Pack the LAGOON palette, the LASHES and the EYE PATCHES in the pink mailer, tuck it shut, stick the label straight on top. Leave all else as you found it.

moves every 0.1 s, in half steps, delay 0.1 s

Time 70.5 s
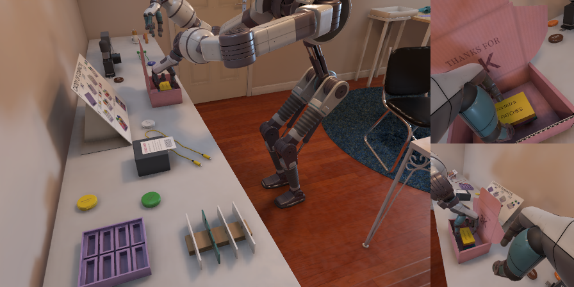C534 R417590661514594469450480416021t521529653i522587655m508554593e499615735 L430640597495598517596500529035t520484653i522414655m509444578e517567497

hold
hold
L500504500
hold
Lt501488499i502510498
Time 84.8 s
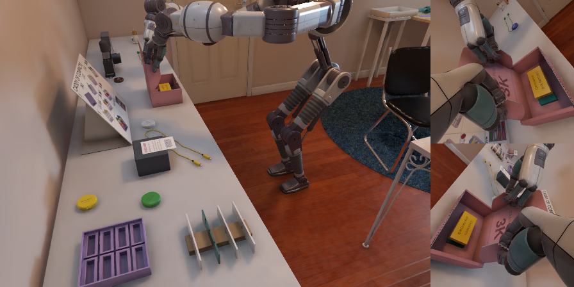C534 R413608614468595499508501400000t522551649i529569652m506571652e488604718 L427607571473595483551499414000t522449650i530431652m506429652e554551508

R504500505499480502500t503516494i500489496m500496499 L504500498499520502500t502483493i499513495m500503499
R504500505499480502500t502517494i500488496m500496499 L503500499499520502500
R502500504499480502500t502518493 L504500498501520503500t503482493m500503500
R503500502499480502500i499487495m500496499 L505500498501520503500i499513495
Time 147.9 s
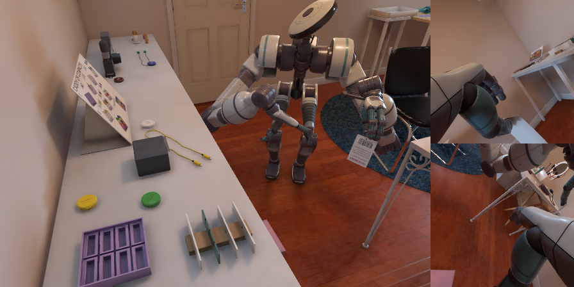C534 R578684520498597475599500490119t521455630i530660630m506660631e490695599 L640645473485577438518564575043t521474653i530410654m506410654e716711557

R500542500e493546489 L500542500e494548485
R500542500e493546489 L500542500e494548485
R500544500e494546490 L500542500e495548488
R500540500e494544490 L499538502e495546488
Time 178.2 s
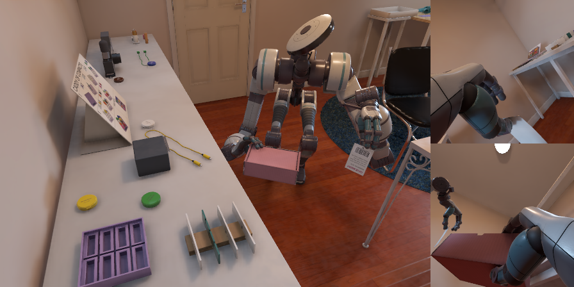C534 R548699527549498413501400502068t521515653i530603655m506604654e551758672 L640652474485577438518564575043t521474653i530410654m506410654e710724550

R500452500497500498500e504456498 L500452500e500454512
R500456500e506456497 L502456501t500500501e499456513
R500456500e508456498 L502456501e499454513
R500454500e507454499 L500454500e499454513
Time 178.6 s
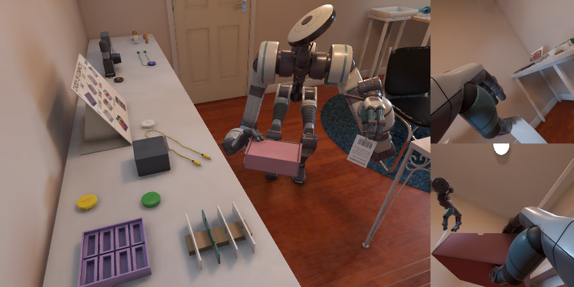C534 R548688527549497413500400503068t523515653i530603655m506604655e551746671 L640641474485576437517564574043t521474654i530410654m506410654e710712553

R500450500e505452498 L499452502498500499500e500450512
R499454502e507452499 L499456502e501454514
R500458500e507454499 L500460500e500456516
R500456500e505454498 L500456500t500501499e498454512
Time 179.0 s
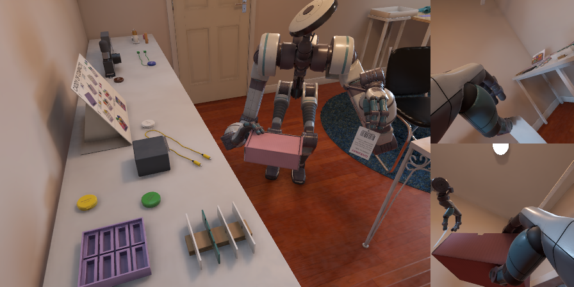C534 R548678527549497413500400503068t523515653i530603655m506604655e552736671 L640631474485576437518565574043t521474654i530410654m506410654e710702555

R500456500e505454498 L500456500e498454512
R500456500e507454499 L500456500e499454513
R500456500e507454499 L500456500e500454512
R500456500e505454498 L500456500e499454511
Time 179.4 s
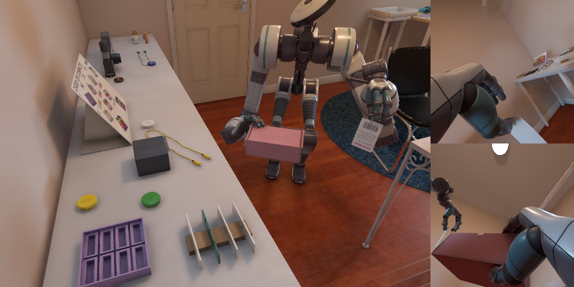C534 R548669527549497413500400503068t523515653i530603655m506604655e552726671 L640622474485576437518565574044t521475653i530410654m506410654e710692558

R500458500e504454500 L500460500e499456513
R500458500e507454499 L500460500t500499500e499458513
R500456500e505456498 L500456500e499454511
R498456499e505456498 L500458500e498456508
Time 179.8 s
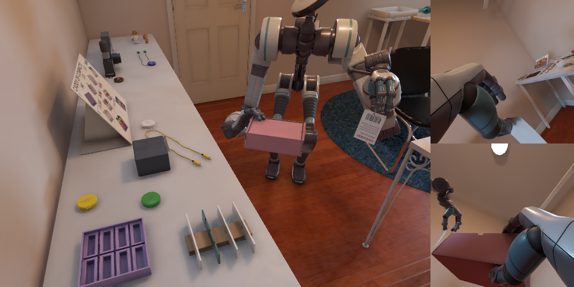C534 R548660527549497413500400503068t523515653i530603655m506604655e552716672 L640613474485576437518565574044t521474653i530410654m506410654e709683560

R498458499e505458498 L500460500e500458509
R500456500e505458498 L500458500e499456506
R500458500e504458500 L500458500e499456506
R500456500e503458499 L500456500e497456505
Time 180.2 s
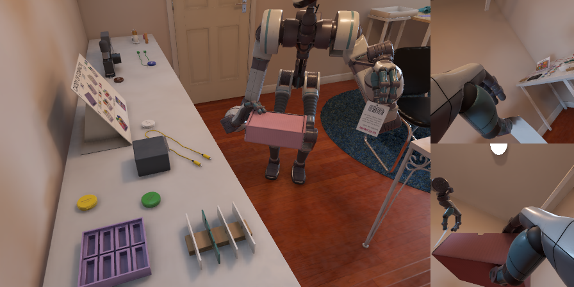C534 R548651526549497413500400503068t523515653i530603655m506604655e552707671 L640604474485576437518565574043t521474653i530410654m506410654e709674561

R500456500e503458499 L500458500e497456505
R500454500e503458499 L500456500e498456503
R500458500e504460500 L500458500e498458503
R500460500e505460498 L500460500e497460505
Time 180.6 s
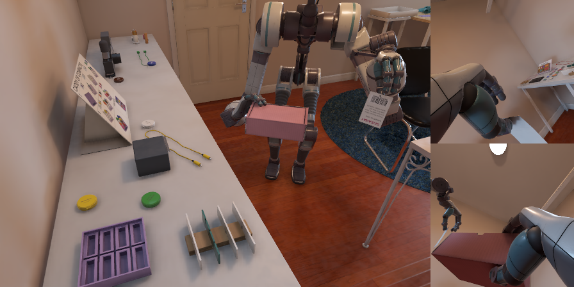C534 R548642526549497413500400503068t523515653i530603655m506604655e552699671 L640596474485576437518565574043t521474653i530410654m506410654e709665562

R500458500t501530495e505460498 L500458500e496458502
R500454500e504460498 L500456500e497456501
R500456500e504460498 L500456500e497458501
R500458500e503460499 L500460500e496460502
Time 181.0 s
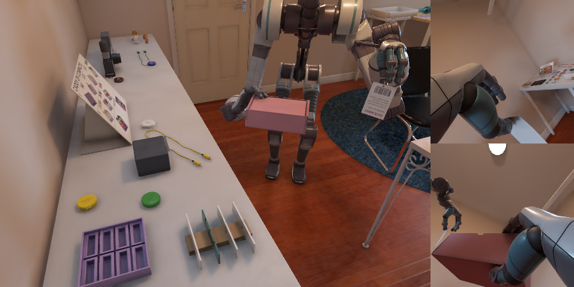C534 R548633526549497413500400503068t522515653i530603655m506604655e552690671 L640587474485576437518565574043t521474653i530410654m506410654e708656563

R500458500e504460500 L500458500e496458502
R500456500e505460498 L500456500e496456502
R500456500e505458498 L502456501e496456502
R500458500500500500500e504458500 L502462501e497460505
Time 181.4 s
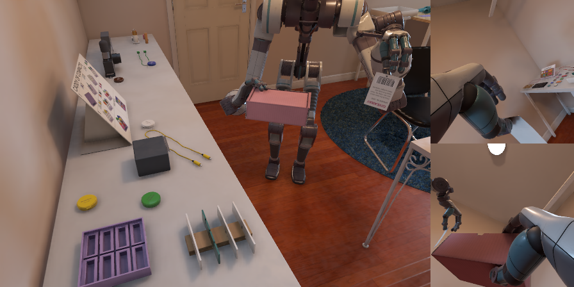C534 R548625526549497413500400503068t522515653i530603655m506604655e552681671 L640578474485576437518565574043t521474653i530410654m506410654e707647564

R500464500e506460501 L500466500e498462508
R499472502e508462502 L500472500502500501500e499466511
R499480502e508472502 L500480500e498474508
R500486500e506484501 L500488500e497486505
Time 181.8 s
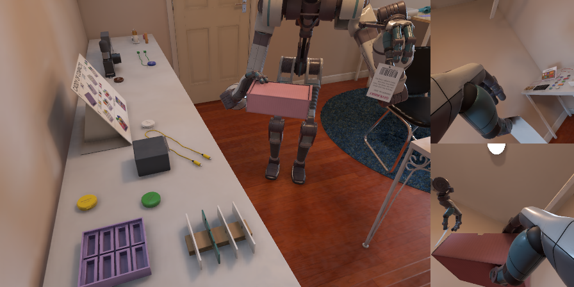C534 R548618526549498413501400503068t522515653i530603655m506604655e552674672 L640571474485576437517564574043t521474653i530410654m506410654e707640566

Re504494500 Le496494502
R500496500 L500496500
Lt500501500
hold
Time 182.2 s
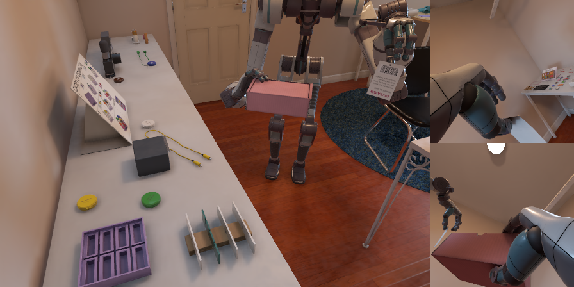C534 R548617526549498413501400502068t522515653i530603655m506604655e552673672 L640571473485577438518564575043t521474653i530410654m506410654e707640566

hold
hold
B500500499
B501500494
Lt500499500 B501501486
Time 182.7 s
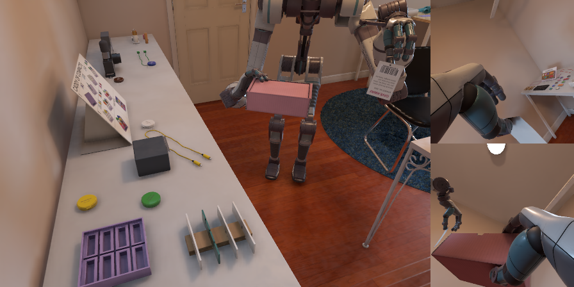C534 R548617527549498413501400502068t522515653i530603655m506604655e552673672 L640571474485577438518564575044t521475653i530410654m506410654e706640566

B502502475
B503503465
B505504456
Lt500500501 B506505448
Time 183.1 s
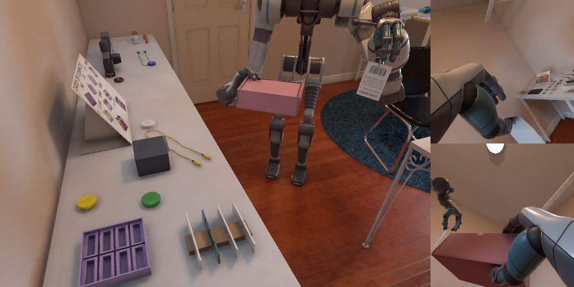C534 R536617532542498409501400502068t522515653i530603655m506604655e553673678 L624570472479577439524564573043t521474653i530410654m506410654e696640557

B506506440
R501498498499500497500 B507506433
B507506427
B508506423
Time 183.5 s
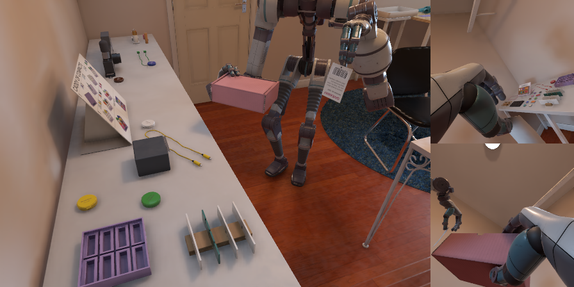C534 R514617548525498403501400502068t522515653i530603655m506604655e556673689 L589570473469577444536564567043t521474654i530410654m506410654e673640543

L500500500 B508507419
Lt500500499 B509507417
B509507416
B509507417
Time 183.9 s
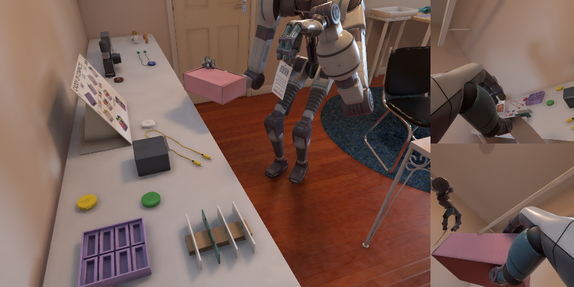C534 R488617574502498400501400502068t522515653i530603655m506604655e562673702 L543571484457577453551564557043t521474654i530410654m506410654e642640532

B509507418
B508506421
B508506424
B507506430
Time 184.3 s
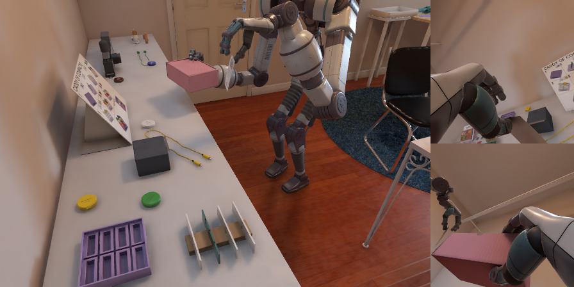C534 R469617606478498402501400501068t522515653i530603655m506604655e571673712 L502571505447577464563564544043t521474653i530410654m506410654e609640529

B506506436
L501500498500500500500 B506505443
R502498501 B505504451
B504503460
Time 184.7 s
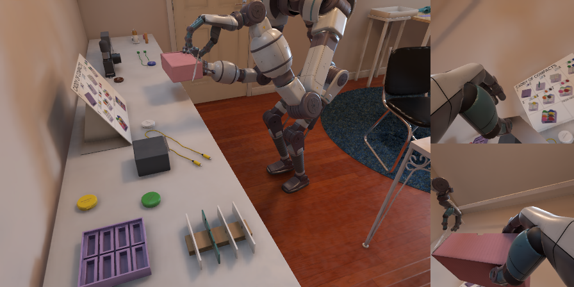C534 R460617633461498408502400501068t522515653i530603655m506604655e579673719 L474571528441577474570564531043t521474653i530410654m506410654e586639532

B503503469
B502502479
Rt503530495 L503498499 B501501489
hold
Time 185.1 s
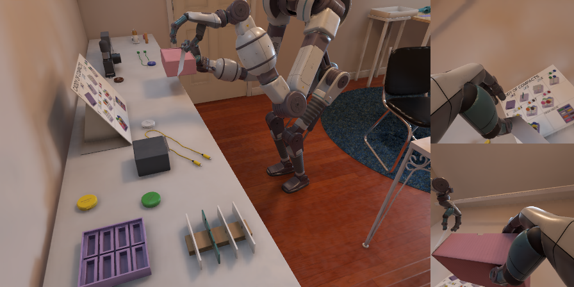C534 R458617646453498412502400501068t522515653i530603655m506604655e583673721 L463571539440577479572564526043t521474653i530410654m506410654e577640534

hold
hold
hold
R500502496
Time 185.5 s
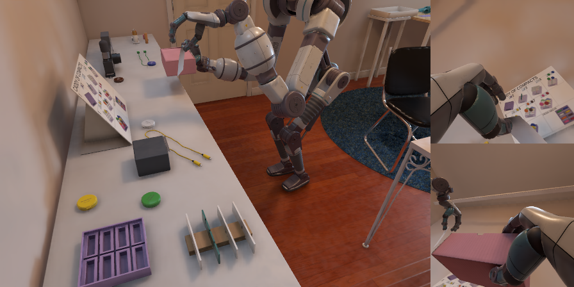C534 R458617646453498412502400501068t522515653i530603655m506604655e583673721 L463570540439577479572564525043t521474653i530410654m506410654e577640534

R504516477497504501500
R507532458497508501500
R512540447499510502500
R511540444499510502500e531506449
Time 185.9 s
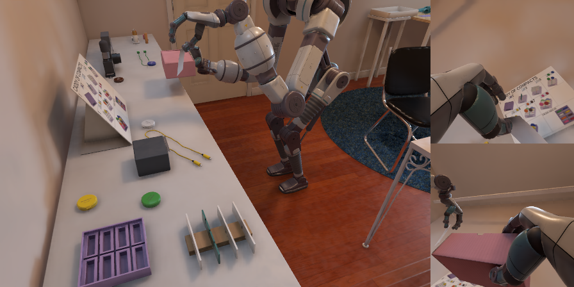C534 R459621641450498413502400502068t522515653i530603655m506604655e587674712 L463571540439577479572564525043t521474653i530410654m506410654e577640534

R510542446500510500500e531504449
R509542448500510500500e531502446
R510540446499510502500e525500464
R511540449497510501500e521500475
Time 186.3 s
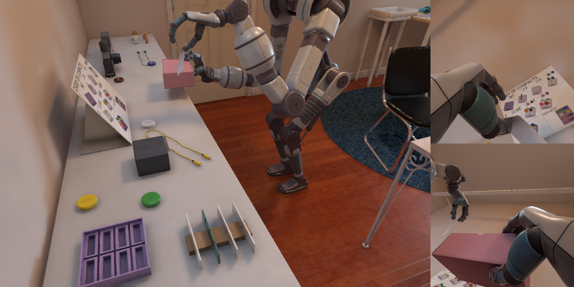C534 R461630629444498417503400501068t522515653i530603655m506604655e593674703 L463570540439577479572564525043t521474653i530410654m506410654e577639534

R507540458498508499500e515500486
R504538468500506500500e508500493
R499536481e501500498
R497536494499502502500e496500507
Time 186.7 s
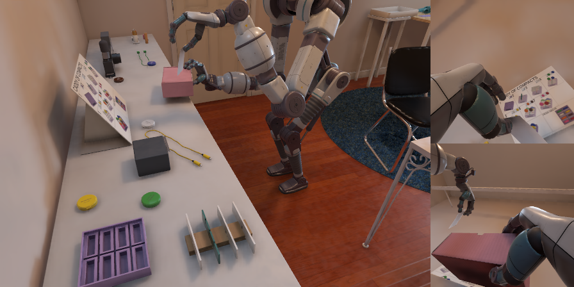C534 R462638621439498421503400501068t522515653i530603655m506604655e596674701 L463570540439577479572564525043t521474653i530410654m506410654e577640534

R497530498e492500514
R497522501e492500514
R499516502
R500512500
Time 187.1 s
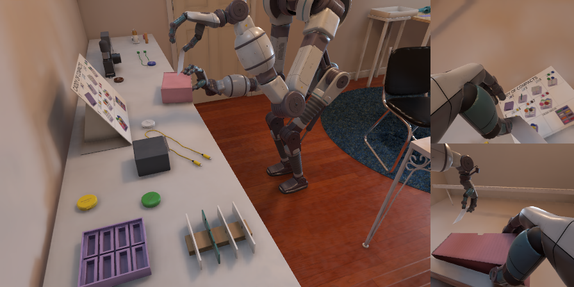C534 R461644621439497421503400501068t522515653i530603655m506604655e594674704 L463571540439577479572564525043t521474653i530410654m506410654e577640534

R500508500
hold
hold
R500504500501500498500t502522497i500486499m500490498
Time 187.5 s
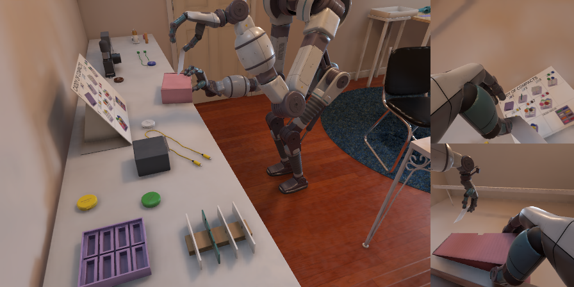C534 R461645621439497421504400501068t522516653i530604655m506604654e594674703 L463570540439577479572564525043t521474653i530410654m506410654e577640534

Rt500507500i500495500m500497500
Rt500499500i499500500m500500501
Ri500501500m501500500
Rt500499500m500500499 Lt500501500
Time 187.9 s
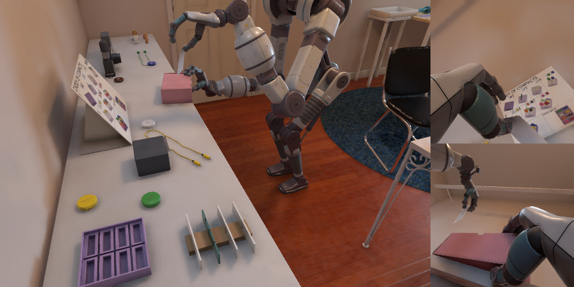C534 R461645621439497421503400501071t522515653i529606655m506606655e594674703 L463570540439577479572564525043t521474653i530410654m506410654e577640534

Rt500499500m500500499
Rt500497500i500501500m500502500 Lt500500501
Rt500492500i500505500m500506500
R500502500i500506500m500506500
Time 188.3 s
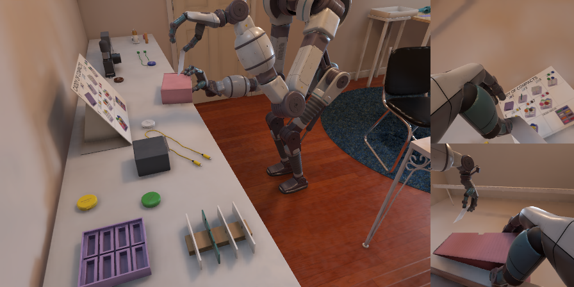C534 R461645621439497421503400501078t522511653i530609655m506610655e594674703 L463570540439577479572564525044t521475654i530410654m506410654e577640534

Rm500503500
Rt499497500
Rt499495500i500504500m500503500
Rt500495500m500504500 Lt500500499
Rt500496500i500501500m500502500
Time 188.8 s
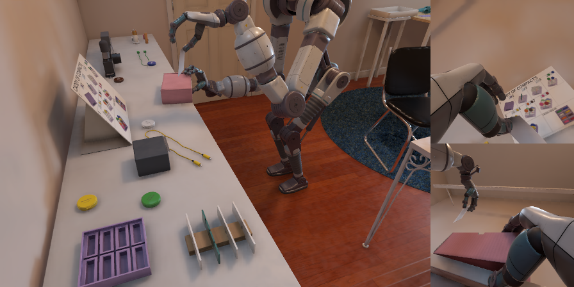C534 R461646621439497421503400501091t521503653i530615655m506615654e594674703 L463570540439577479572564525043t521474654i530410654m506410654e577640534

hold
Rt500495500i500503500m500503500
Rt500494500i500505500m500505500
hold
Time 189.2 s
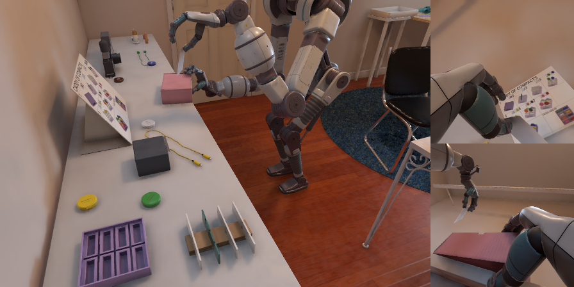C534 R461645621439497421503400501099t521498653i530618655m506618655e594674703 L463570540439577479572564525043t521474653i530410654m506410654e577640534

hold
hold
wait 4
R521500512
R542498524
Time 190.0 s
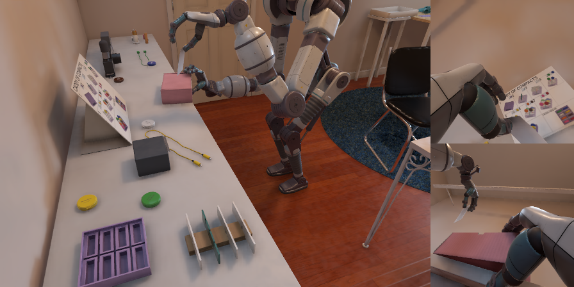C534 R462645621439497421503400501105t521495653i530621655m506621654e596674704 L463570540439577479572564525043t521474653i530410654m506410654e577639534

R551498527502500501500e550498529
R549496523503500502500t500499500i500502500m500502500
R536496513513498505500t500498500i500503500m500503500
R522494501526498508500t500498500i500502500
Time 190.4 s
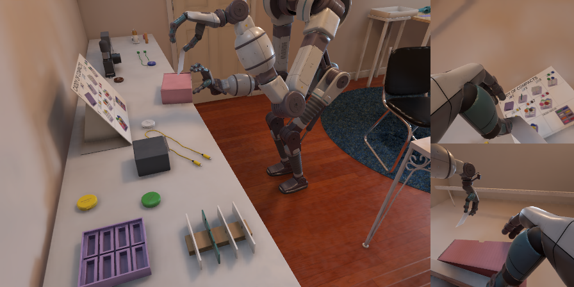C534 R472645626439499421504400498107t521494653i530622655m506622655e605674711 L463570540439577479572564525043t521474653i530410654m506410654e577640534

R511492493533498512500
R510494490535498511500e472492583 Lt500499500
R510492490537498512500e464488592
R511492488537498512500e458482595
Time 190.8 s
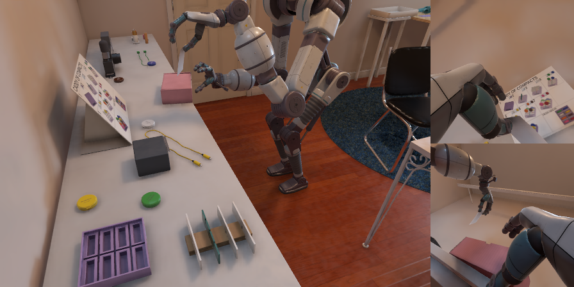C534 R475644625439513422511404475110t521493653i530624655m506624654e600672727 L463571540439577479572564525043t521474653i530410654m506410654e577640534

R511492488537498512500e449476598
R511492488537498512500e439468603
R511492488537498512500e424458611
R510492487537498512500e407446615
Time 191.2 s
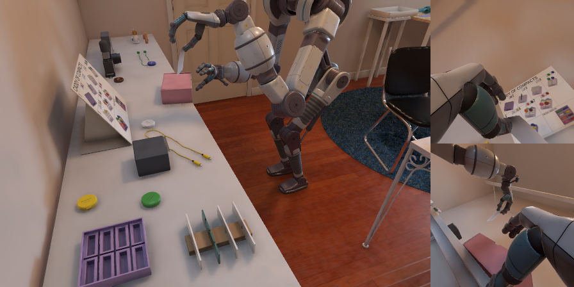C534 R477643622438528427520415451110t521493653i530624655m506624654e587666748 L463570540439577479572564525043t521473653i530410654m506410654e577640534

R507494488537498512500e402440605 Lt500501500
R507494488535498511500e396434591
R507494488533498512500e424452553
R504496489529498510500e467490502
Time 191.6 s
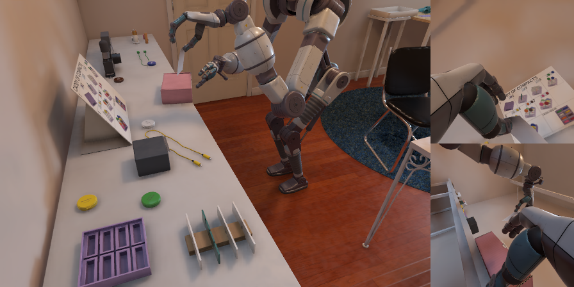C534 R479643620435540435527433431110t521493653i530624655m506624654e568654765 L463570540439577479572564525043t521474653i530410654m506410654e577640534

R503498486527498509500e496518466
R502500485532498509500
R498498483535498511500
R496502482538500510500
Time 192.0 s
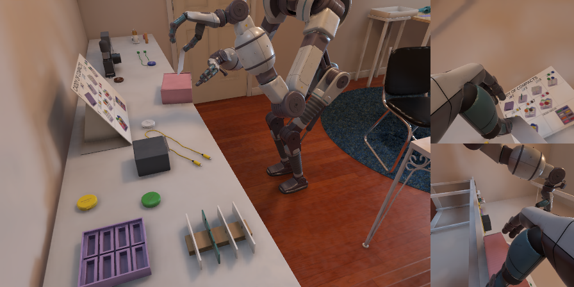C534 R479643617432548444533452419110t521493653i530624655m506624654e566658757 L463570540439577479572564525043t521474653i530410654m506410654e577639534

R495504481538500510500
R495504481538500510500e462512449
R494504483538500510500e457508450
R495504481536500509500
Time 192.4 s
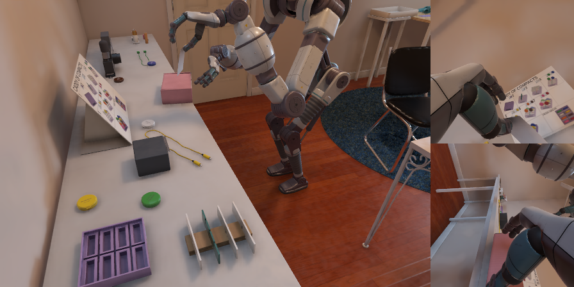C534 R478644614428555458536478409110t521493653i530624655m506624654e559661747 L463570540439577479572564525043t521474653i530410654m506410654e577640534

R492504482532500509500
R487502483522500506500
R479500488512500502500
R475500491
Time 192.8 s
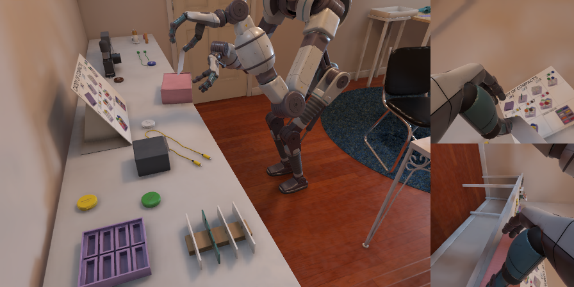C534 R475645611424557469537499407111t521493653i530624655m506624654e550660740 L463570540439577479572564525043t521474653i530410654m506410654e577640534

R474500492503498499500
R474500492
R472500493500500500500
R473500491e487498486
